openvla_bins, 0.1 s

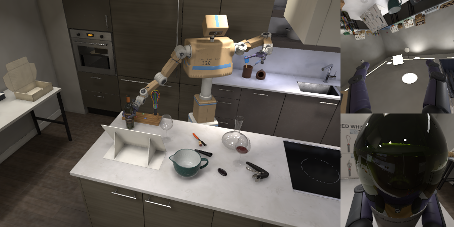R -355 23 1934, -40 60 -70, -92 -23 33, 30, tips 0 -24 145, 0 22 144. L 669 -434 1887, -68 44 -59, 71 20 -67, 126, tips 0 75 146, 0 -74 147. Base. Camera 1190, 2 -85 -53

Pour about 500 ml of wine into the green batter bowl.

127 121 124 128 128 128 27 128 129 128 128 128 128 127 128 127 128 128 128 255 128 128 128 128 128 128 128 128 128
